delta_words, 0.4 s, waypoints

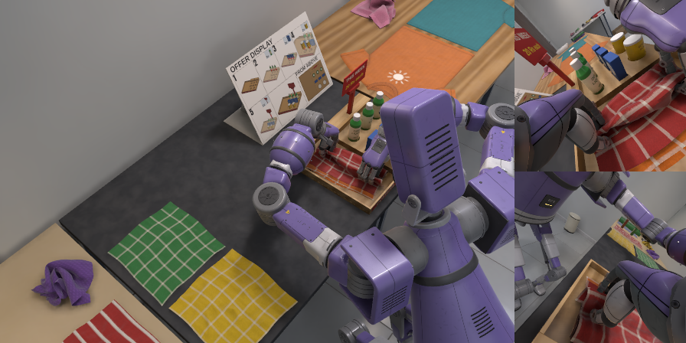R 332 1219 983, -4 100 -4, -66 -5 -75, 25, tips 15 26 124, 21 67 125, 4 65 125, -12 66 122. L 193 1219 1097, -4 100 -4, -66 -5 -75, 22, tips 15 -29 124, 21 -67 125, 4 -65 126, -12 -67 121. Base. Camera 1256, -2 77 64, 100 3 0

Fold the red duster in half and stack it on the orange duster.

R left 1 down 2 away 1 tipaway 2 tipright 2 close 11t499505500i500493500m500492500r500492500 L right 1 down 2 away 1 tipaway 2 tipright 2 close 13t500494500i500506500m500510500r500507500 B500500500
